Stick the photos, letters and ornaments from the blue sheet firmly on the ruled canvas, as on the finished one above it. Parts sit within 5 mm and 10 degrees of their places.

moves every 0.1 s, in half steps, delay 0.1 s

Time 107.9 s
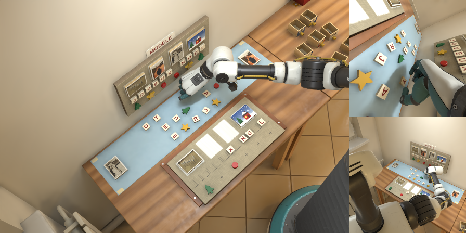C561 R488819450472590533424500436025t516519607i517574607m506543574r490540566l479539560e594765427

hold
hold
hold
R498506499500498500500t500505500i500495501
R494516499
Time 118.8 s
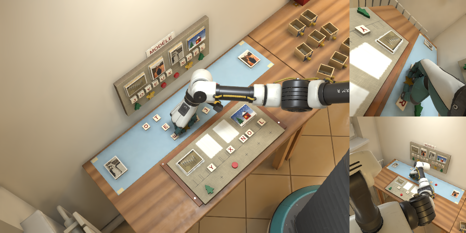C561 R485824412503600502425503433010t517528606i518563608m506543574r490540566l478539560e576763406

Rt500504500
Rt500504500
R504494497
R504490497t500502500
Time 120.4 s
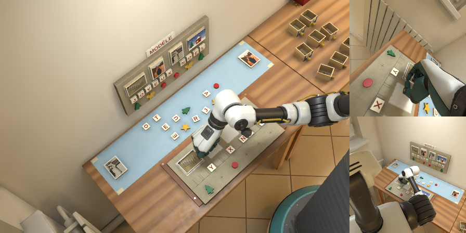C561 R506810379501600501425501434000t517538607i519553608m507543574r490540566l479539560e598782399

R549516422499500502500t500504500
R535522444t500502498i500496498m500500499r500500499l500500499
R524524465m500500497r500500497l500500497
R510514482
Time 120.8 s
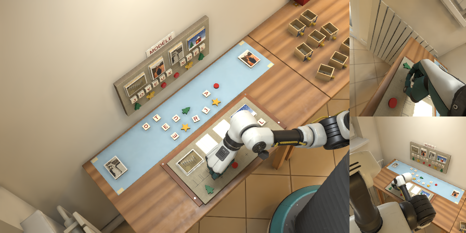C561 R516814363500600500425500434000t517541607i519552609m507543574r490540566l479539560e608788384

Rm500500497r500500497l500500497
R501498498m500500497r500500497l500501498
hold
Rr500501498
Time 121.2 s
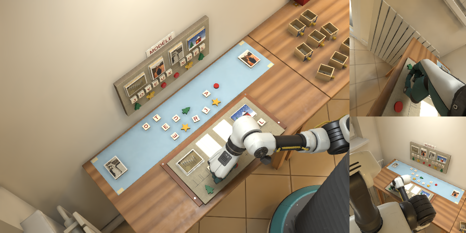C561 R517816361500600500425500434000t517540606i519551608m507543570r490540562l478540556e609789382

R497496505t500500499i500501499r500501500
R488494518t500492502i499510500m500500502r500500502l501500501
R474494538t500483501i498519500m500499503r500499504l501499503
R463492559t499482501i497522500m500499504r500499505
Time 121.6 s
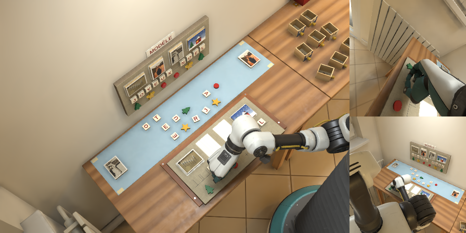C561 R516816362500600500425500434000t517538606i519553607m507543569r490541562l478540556e608789384

R451492578500498500500t499489498i498514500m499501504r500500502l500499503
R443492592t500494499r500500501
R436494600
R436494600
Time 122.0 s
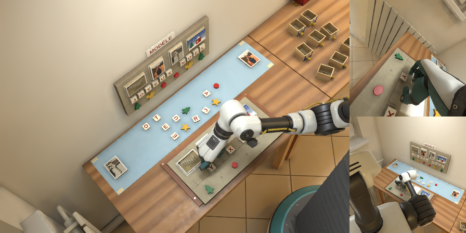C561 R506815377500600500426500433023t516521606i516574608m506543574r491540565l479539559e600783398

R436496600
R439500599
R445506588
R451510576
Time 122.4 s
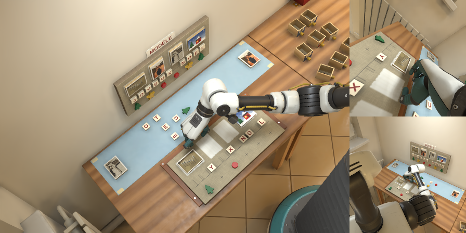C561 R493815397500600500426500433024t517520606i516574608m506544574r491540566l479539560e588773408

R464516558
R476520539
R491518520
hold
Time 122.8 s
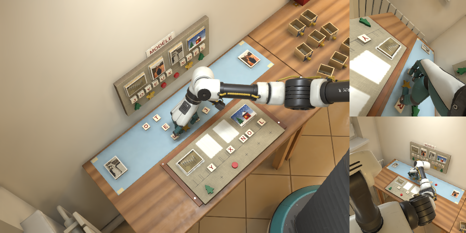C561 R485819410500600499426500433025t517520606i516574608m506544574r491540566l479539560e578765409

R503498499
hold
hold
R503508499
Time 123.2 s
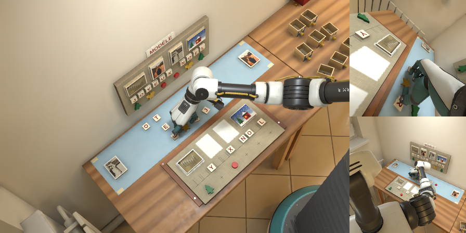C561 R484820411500600500426500433025t517520606i516574608m506544574r491540566l479539560e577764408

R504518500
R504520500
R504512500
R503504499
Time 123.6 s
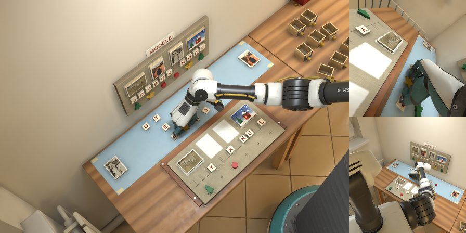C561 R485824412500600500426500433025t517519606i516574608m506544574r491540566l479539560e577764407

Rt499500500
hold
hold
R504500497t500504501i501495500
R504498497500504500500
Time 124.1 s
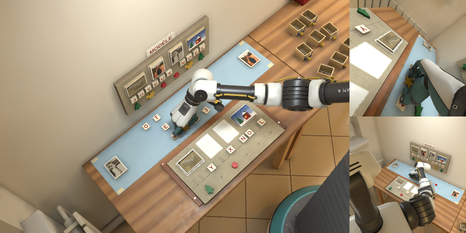C561 R485824412500600500426500433024t517520606i516574608m506544574r491540566l479539560e576763407

Ri501495500
Rt500502500i500495500
R504498497t500503500i500495500
Rt500503500i500495500
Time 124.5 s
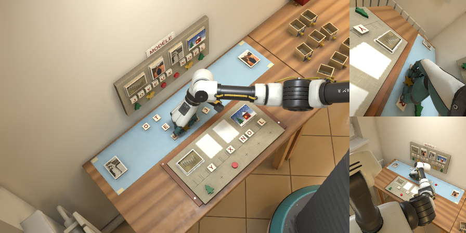C561 R485824412500600501424501434018t517523607i517568608m506544574r491540566l479539560e577764407

Rt501504500i501495500
Rt501504500i501495500
Rt501504500i501495500
Rt501504500i500499500
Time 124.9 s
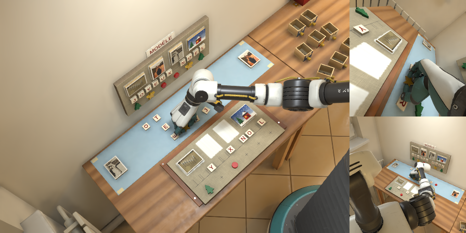C561 R485824412500600500425500434011t517527607i518563608m506544574r491540566l479539560e577764407

Rt500504499
Rt500504499
Rt500504500
Rt500503500
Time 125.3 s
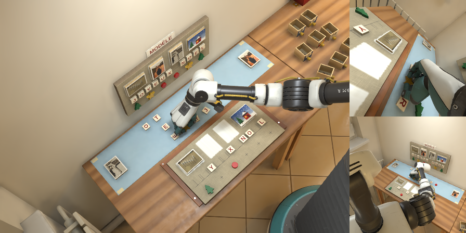C561 R485824412500600500425500434006t517532606i518562608m506544574r491540566l479539560e577764407

R503492499t500500499i500497498
R504486497t501502498i501494497m500500498r499500498l500500498
R507470492t501504497i501492496m500500497r500500497l501500497
R513456484t501503498i501496498m500500497
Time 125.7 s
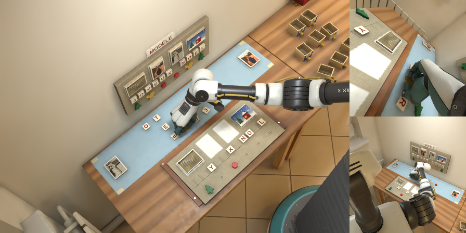C561 R485823412500600500424500434006t518532606i518561608m506544573r490540565l479539559e577764408

R526446462t499502499i500498499m500500497r500500497l501501497
R542448436m500500497r500500497
R556456410498498499500i500497499m500500497l500500498
R563466398t500503499m500500497r500501498l500500498
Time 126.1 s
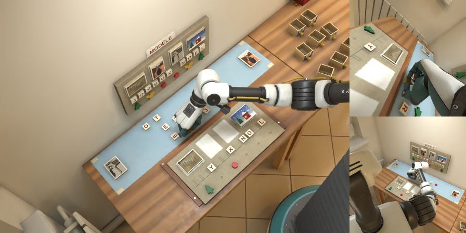C561 R490814403500600501424500434006t517532606i518561608m506544569r490540561l479540555e585769410

R567478391t501503498i501496498m500500497r500501498
R567488391500498500500t501504498i501495498m501500497r500501498l500501498
R568498393m501500497r499501498l500501498
R567504395t500505497i501494497r499501498
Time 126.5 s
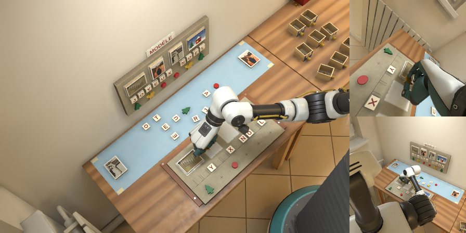C561 R504810381500600500425500433006t518532606i518561608m506544565r491541559l479540553e596779404

R557510408m500501498
R547514423r500501498l500501499
R535522444
R524524465t500503498i501496498r500501499
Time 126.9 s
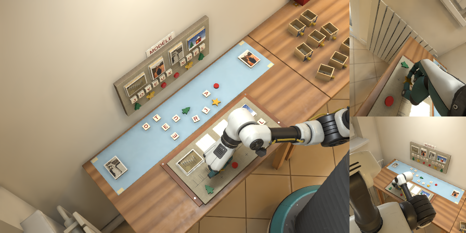C561 R514813364500600500425500433006t518532606i518561608m507545563r490542556l478541551e605787387

R511516483t499501499i500498499m500500501r500501501
R504504493m500500502r500500502l501499501
Rm500499503l501499502
Rr500499502
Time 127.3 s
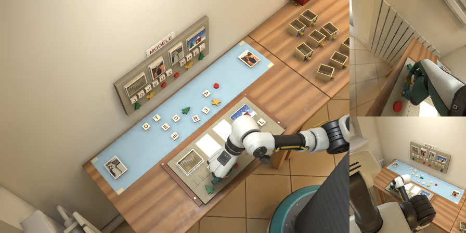C561 R516816361500600500425500433006t517532606i518561608m507545564r490543557l479541552e609789382

hold
R501502498
R501512498503500504500
R503518499
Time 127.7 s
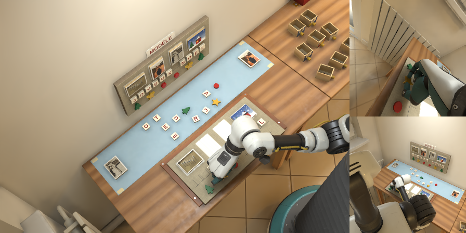C561 R516817361500600500425500433005t517532606i518561608m507544566r490542559l479541553e608789382

R503514499
R501506498
hold
hold
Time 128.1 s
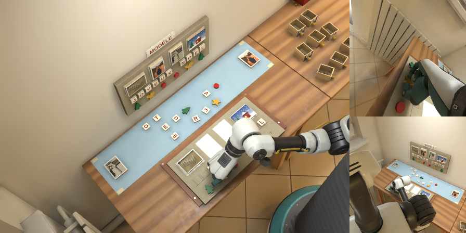C561 R516820361499600501426500433006t517532606i518561608m507544566r490542559l479541553e610789381

hold
Rt500501499m500500501l500500501
Ri500499500m500500501l500500501
Rt500499500i500501500m500500499l500500499
Rt500496501i500503500m500500499l500500499
Rt500496500i500504500
Rm500500503r500500502l500500502
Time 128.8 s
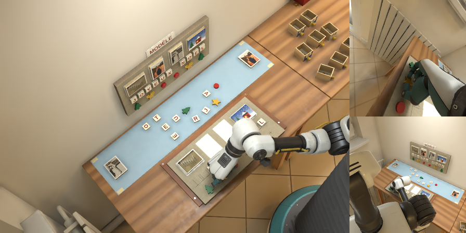C561 R516820361499600501426500433009t517530607i518563608m507544566r490542559l478541553e610789381

Rm500500506r500499504l500500503
Rr500499505
R503496499m500500505r500499504l500500503
R503490499504500497500
